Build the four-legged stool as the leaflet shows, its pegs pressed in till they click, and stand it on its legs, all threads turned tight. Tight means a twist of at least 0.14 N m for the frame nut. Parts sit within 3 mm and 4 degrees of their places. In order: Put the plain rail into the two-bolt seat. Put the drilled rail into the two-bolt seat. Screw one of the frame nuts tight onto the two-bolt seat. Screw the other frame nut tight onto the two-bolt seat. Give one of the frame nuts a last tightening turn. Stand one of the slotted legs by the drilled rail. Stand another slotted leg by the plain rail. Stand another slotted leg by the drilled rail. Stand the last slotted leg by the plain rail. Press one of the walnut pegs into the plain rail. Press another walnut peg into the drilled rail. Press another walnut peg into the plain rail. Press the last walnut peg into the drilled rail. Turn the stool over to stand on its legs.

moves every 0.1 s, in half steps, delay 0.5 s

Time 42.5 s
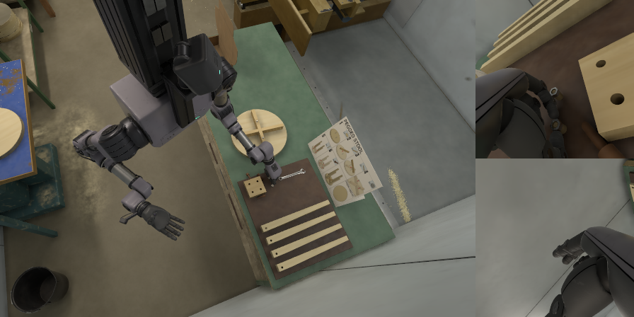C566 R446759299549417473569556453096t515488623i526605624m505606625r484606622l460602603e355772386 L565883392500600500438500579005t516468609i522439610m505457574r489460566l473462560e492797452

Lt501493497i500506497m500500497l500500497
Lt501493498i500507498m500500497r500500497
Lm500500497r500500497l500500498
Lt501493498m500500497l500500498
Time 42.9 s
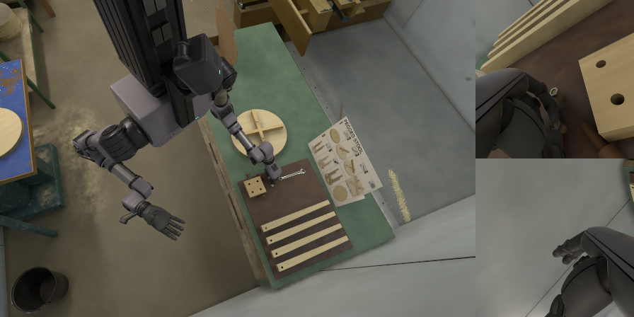C566 R446759299549417473569556453096t515488623i526605624m505606625r484606622l460602603e355772386 L565883392500600500438500579003t515467609i522442609m505457574r489460566l473462560e492797452

Lt501492497i499507496m500500497r500500497l500500498
L500498500i499508496m500500497l500500498
L500490500
L501480499m500500497r500499498l500499498
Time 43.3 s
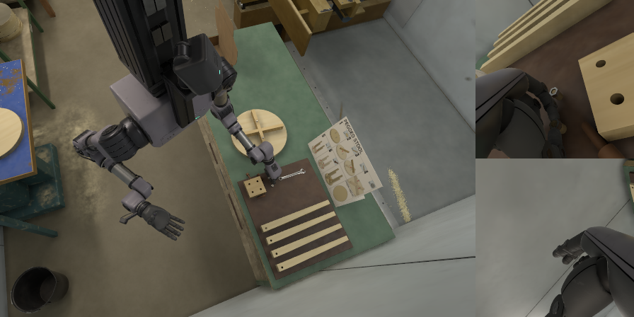C566 R446759299549417473569556453096t515488623i526605624m505606625r484606622l460602603e355772386 L565883392500600500438500579001t515465607i522443609m505456570r489460562l473462557e492797452

L504464501500496500500
L508450503501488501500
L521456507503470506500m500499498r500499499l500499498
L534470512503450509500
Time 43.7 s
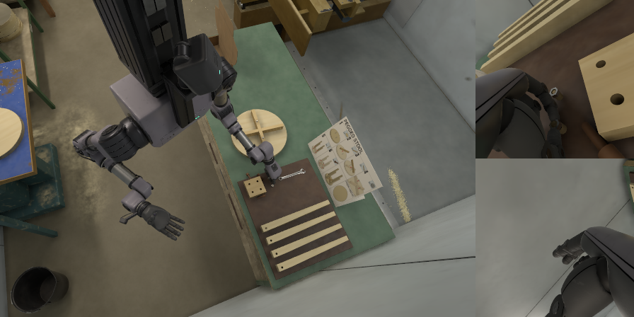C566 R446759299549417473569556453096t515488623i526605624m505606625r484606622l460602603e355772386 L565883392500600500438500579000t514465607i522443609m505456566r489460559l473462554e492797453

L539476515504438507500
L538478516504436504500r500499499l500499499
L537478515503436503500
L535480513503436503500
